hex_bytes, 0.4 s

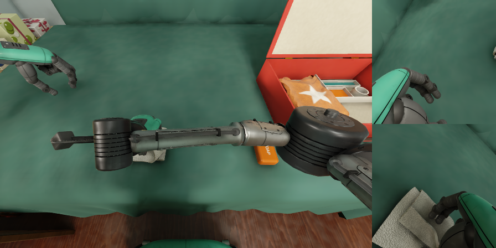R -120 387 194, 0 100 -3, -1 3 100, 46, tips 15 18 125, 24 79 126, 6 78 125, -10 41 65, -22 39 58. L -359 288 323, 0 100 0, -73 0 -69, 34, tips 15 -23 125, 24 -71 125, 7 -72 126, -10 -40 66, -22 -39 59. Base. Head 0 27. Camera 436, 0 83 56, 100 0 0

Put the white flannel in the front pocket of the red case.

7DA95473882D81470A6E78007D28007FF8138008008217FE80080080F7FB80080E800800800800800800A62800800800800800800800800800800800800800800800800800800800800
